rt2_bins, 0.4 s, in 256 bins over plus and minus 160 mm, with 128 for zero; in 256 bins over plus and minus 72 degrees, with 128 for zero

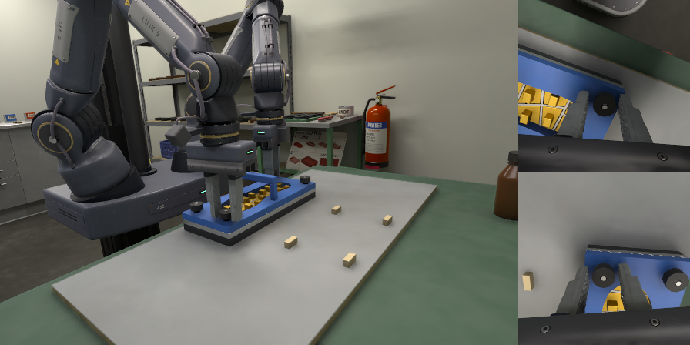R 453 -124 65, 0 0 -100, -99 -17 0, 33. L 368 125 64, 0 0 -100, -28 96 0, 33. Base. Camera 831 -477 266, -62 74 -25, 77 63 -6

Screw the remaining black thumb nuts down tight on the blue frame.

0 128 128 128 128 128 217 180 128 128 128 128 128 217 178 128 128 128
